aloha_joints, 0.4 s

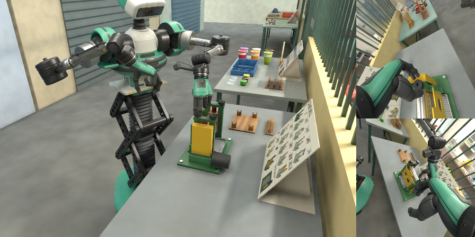R joints 66 71 -43 113 109 -81 -29, 415 -223 333, -1 0 -100, 35 94 -1, 42, tips 15 18 124, 24 76 126, 6 76 125, -10 41 66, -21 39 59. L joints 92 22 -89 88 70 -58 31, 538 -60 235, 0 1 -100, -77 64 1, 34, tips 15 -19 125, 24 -68 125, 7 -67 125, -10 -43 56, -22 -42 50. Torso joints 314. Base. Camera 1272 -757 706, -70 56 -44, 63 78 -1
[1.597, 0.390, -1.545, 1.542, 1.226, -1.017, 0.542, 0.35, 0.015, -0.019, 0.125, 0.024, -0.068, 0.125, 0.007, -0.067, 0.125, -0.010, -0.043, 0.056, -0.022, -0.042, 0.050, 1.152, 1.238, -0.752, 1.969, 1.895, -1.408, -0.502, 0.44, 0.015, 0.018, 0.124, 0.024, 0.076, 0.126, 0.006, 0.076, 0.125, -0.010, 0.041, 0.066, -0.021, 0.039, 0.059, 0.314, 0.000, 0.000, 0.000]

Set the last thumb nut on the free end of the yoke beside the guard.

[1.594, 0.375, -1.545, 1.517, 1.225, -1.012, 0.532, 0.65, 0.015, -0.008, 0.124, 0.024, -0.084, 0.125, 0.007, -0.085, 0.126, -0.010, -0.041, 0.064, -0.022, -0.039, 0.055, 1.153, 1.238, -0.752, 1.970, 1.895, -1.408, -0.501, 0.44, 0.015, 0.018, 0.124, 0.024, 0.076, 0.126, 0.006, 0.076, 0.125, -0.010, 0.041, 0.066, -0.021, 0.039, 0.059, 0.314, 0.000, 0.000, 0.000]
